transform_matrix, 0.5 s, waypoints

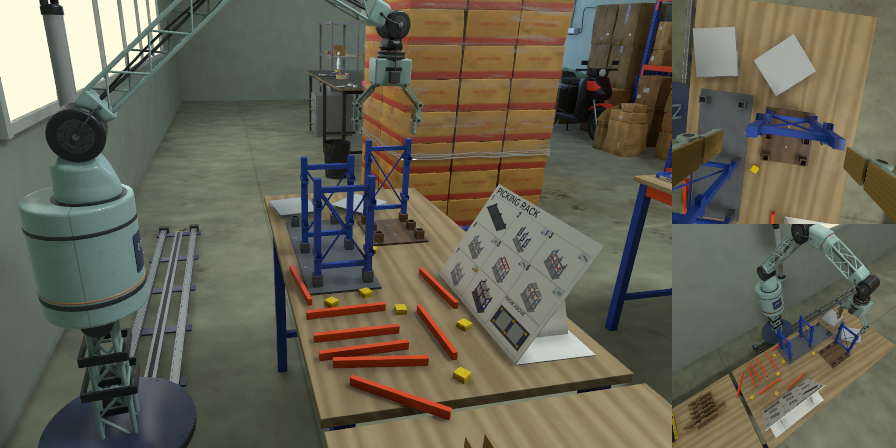R 943 62 328, -2 -1 -100, 100 -9 -2, 176. Base. Camera 294 -1469 658, 28 89 -37, 96 -29 1
matrix: 0.086 0.996 -0.020 0.943 0.996 -0.086 -0.006 0.062 -0.007 -0.019 -1.000 0.328; gripper: 0.176
base: 0.000 0.000 0.000

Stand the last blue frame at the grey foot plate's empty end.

matrix: 0.085 0.996 -0.001 0.960 0.996 -0.085 0.001 0.074 0.001 -0.001 -1.000 0.323
